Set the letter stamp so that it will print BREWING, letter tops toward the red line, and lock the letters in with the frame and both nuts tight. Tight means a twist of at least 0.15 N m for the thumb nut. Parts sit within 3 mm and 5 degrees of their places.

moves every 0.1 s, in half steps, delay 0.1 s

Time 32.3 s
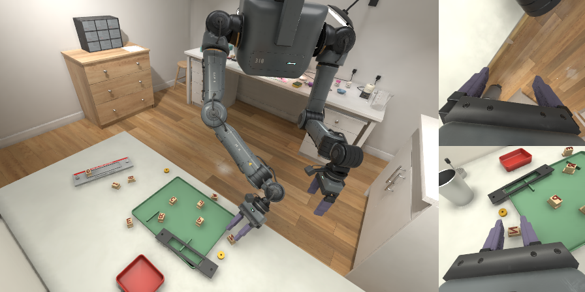C539 R529684350434560455444500583036e506608427 L602655368489599492515510598094e617623459

hold
R499514499
R500526497
R503530500
R501526499
R500520500
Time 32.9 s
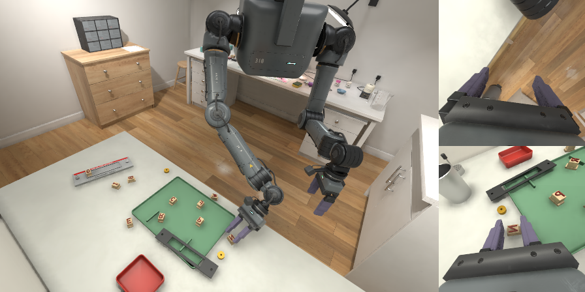C539 R529689349434560455444500583036e510608428 L602655368489599492515510598094e618623459

R500512500
R500506500
R500502500
hold
R500500500500498500485
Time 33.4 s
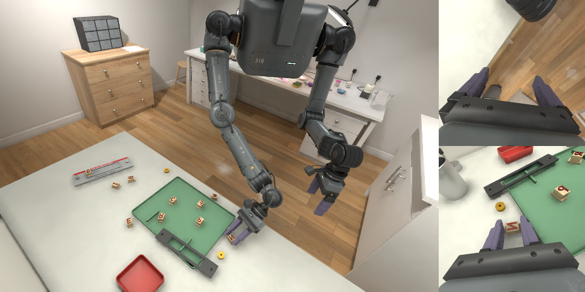C539 R529692349434560455443500582036e514608428 L602655368489599492515510598094e617623459

hold
R499500501500500500500
R500500500
hold
hold
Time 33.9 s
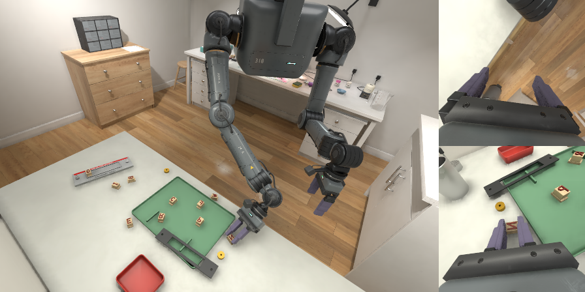C539 R529692349434560454443500582025e513608429 L602655368489599492515510598094e617623459

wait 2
R499472501
R492446503
R460442515
R432454530501500501500
R410474543
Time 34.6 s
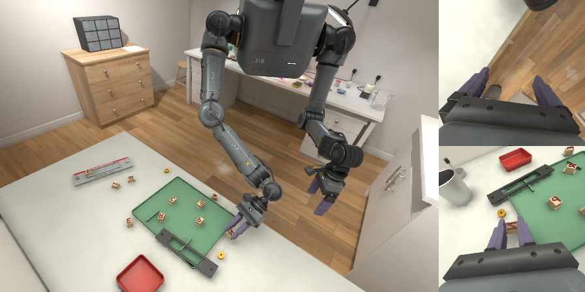C539 R526683351434560454443500582025e500608427 L602655368489599492515510598094e617623459

R402492546503502503500
R399500546
R400500545501500501500
R400500545501500501500
R400502547503500503500
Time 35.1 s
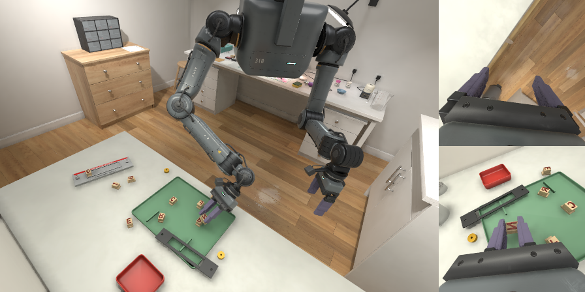C539 R499679363434560455443498582025e471605434 L602655368489599492515510598094e617623459

R402500546
R402500546501500501500
R400500545501500501500
R400500545503500503500
R402500546e444470549
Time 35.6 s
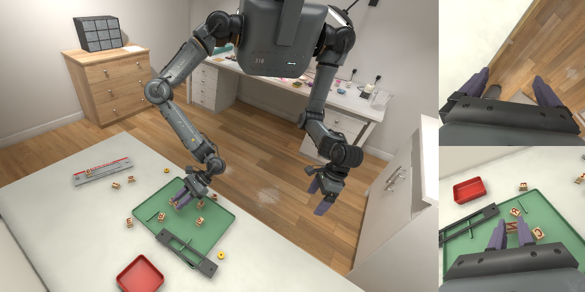C539 R472679375433560456443496582025e449597445 L602655368489599492515510598094e617623459

R402500546501500501500
R402500546501500501500
R402498543501500501500
R403500544501500501500
R402500546503500503500
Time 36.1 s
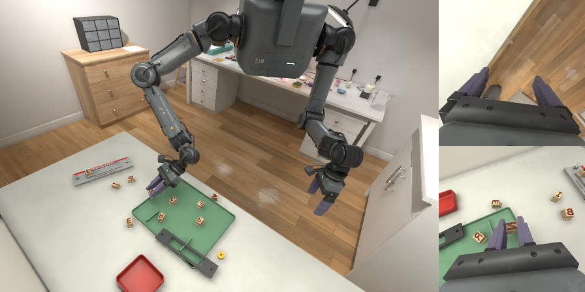C539 R444679388432560457443493582025e435587459 L602655368488599492515510598094e617623459

R402500546
R402500546
R402500546501500501500
R402500546
R403498544503500500500
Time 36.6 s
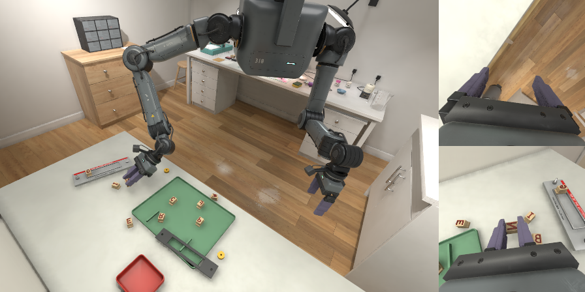C539 R417679401431559458443491581025e426575470 L602655368489599492515510598094e617623459

R402498546
R400500545501500501500
R402500546503498503500
R406500544
R410500543501500501500
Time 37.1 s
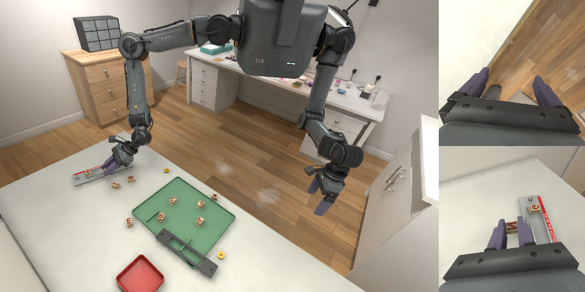C539 R389679413431559459442489581025e422566475 L602655368489599492515510598094e617623459

R432506533
R457510521
R481508509
R494502503
hold
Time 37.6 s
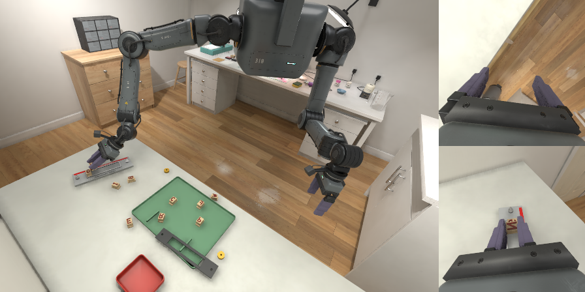C539 R373681421431559459442488581025e422565476 L602655368489599492515510598094e617623459

hold
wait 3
R501510499
R501520499
R501522499
R499520499
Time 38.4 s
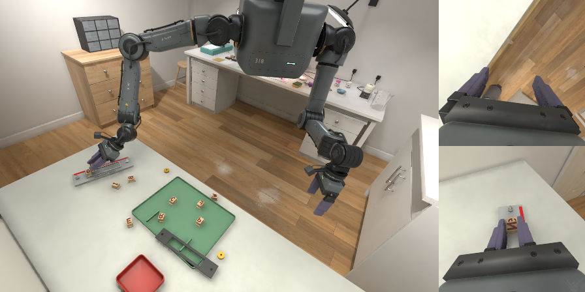C539 R373683420430559459442488581025e422567476 L602655368489599492515510598094e618623459

R499516499
R499512499
R500508500501500499500
R500506500
hold
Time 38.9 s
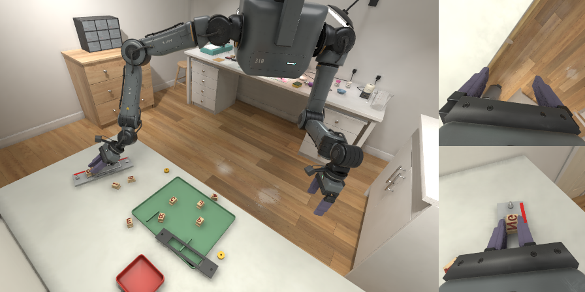C539 R373687420431560459442488581025e424571476 L602655368489599492515510598094e618623459

R501502499499500499500
R500502500488500492500
R497504500478500485500
R494504500484500488500
R494502497
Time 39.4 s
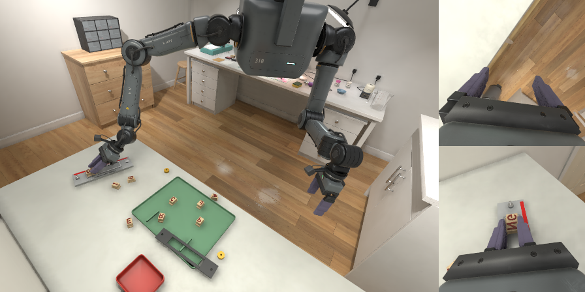C539 R373688420434560455442498581025e424572476 L602655368489599492515510598094e617623459

hold
R499500499
R499500499499500501500
R500502500
hold
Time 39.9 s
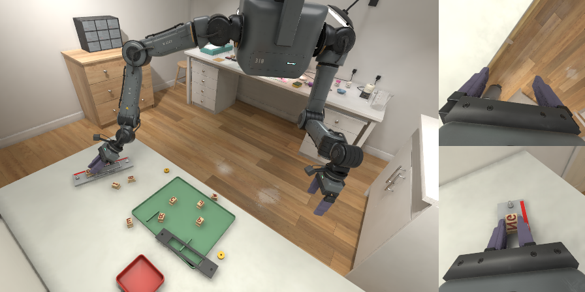C539 R372688420435560453442501581025e424573477 L602655368489599492515510598094e617623459

R500500500
hold
hold
hold
R500500500500500500514
R500500500500500500511
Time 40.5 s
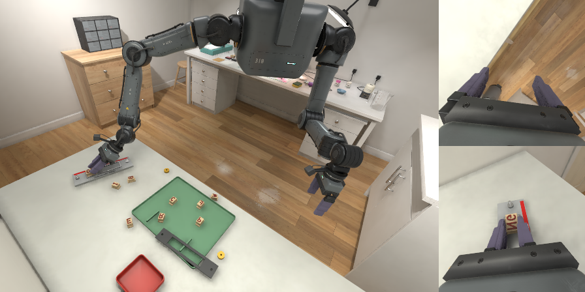C539 R372688420435560453442501581025e424573477 L602655368489599492515510598094e618623459

hold
hold
hold
hold
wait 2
R501478499
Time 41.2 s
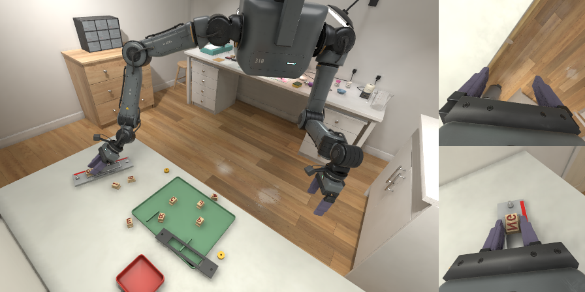C539 R372688420435560453442501581036e424573477 L602655368489599492515510598094e618623459

R510460495500494500500
R536464478500476500500
R567482461501456499500
R586496453503446500500
R588498450501444501500
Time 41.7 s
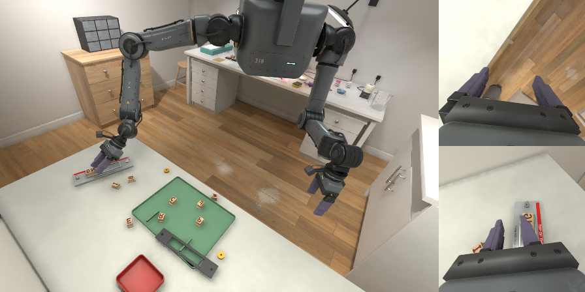C539 R383682414448561440425501566036e422566477 L602655368489599492515510598094e617623459

R588502453500444500500
R583504456500448500500
R559510470500462500500
R533516484500478500500
R514512494
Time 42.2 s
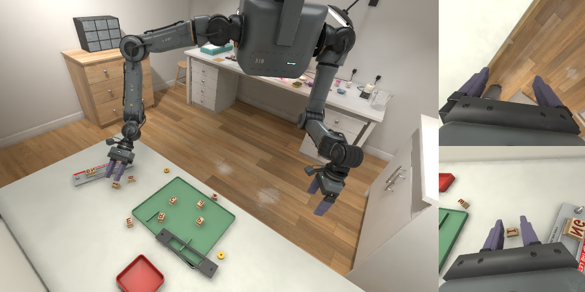C539 R403683404477561424404500529036e422568477 L602655368489599492515510598094e618623459

hold
hold
hold
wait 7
R499514501
R499528501499502499500
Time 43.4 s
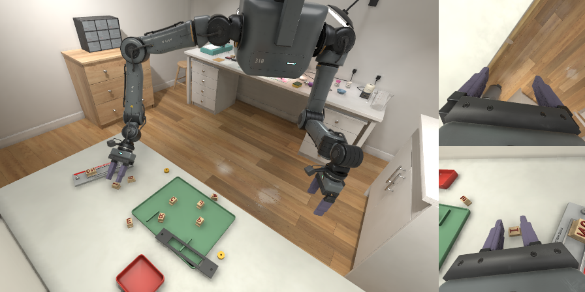C539 R404684403479561424404500527036e423569477 L602655368489599492515510598094e618623459

R501530501
R500526503
R499520501
R500514500
hold
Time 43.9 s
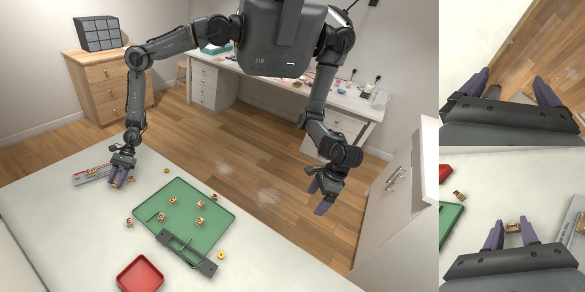C539 R404691404478560423404500527036e425577477 L602655368489599492515510598094e618623459

hold
R500500500501500501486
hold
hold
hold
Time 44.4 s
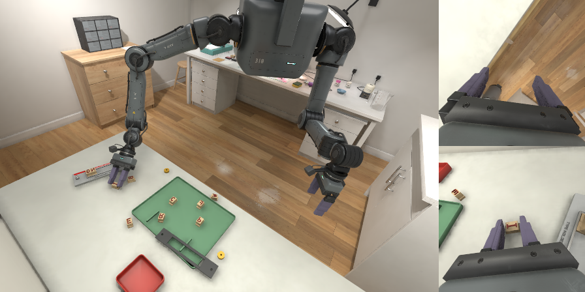C539 R404692404478561424404500527027e426577476 L602655368489599492515510598094e618623459

hold
hold
R499478501
R494454503500504500500
R471444517500518503500
R451448534502534507500
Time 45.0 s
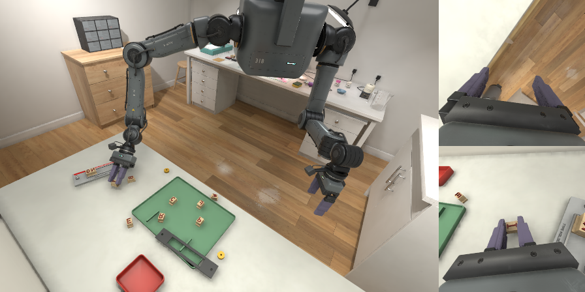C539 R403687404477561424404499529025e424572477 L602655368489599492515510598094e618623459

R436468547502548510500
R428488553502554513500
R426500557505556513500
R428502556506554511500
R445506542506542508500
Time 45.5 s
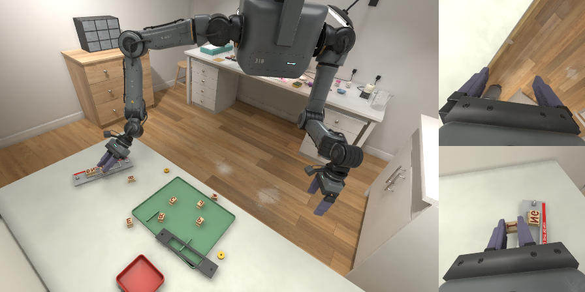C539 R386679417442559443426491566025e421564478 L602655368489599492515510598094e617623459

R467510527504528504500
R485508513503514503500
hold
hold
hold
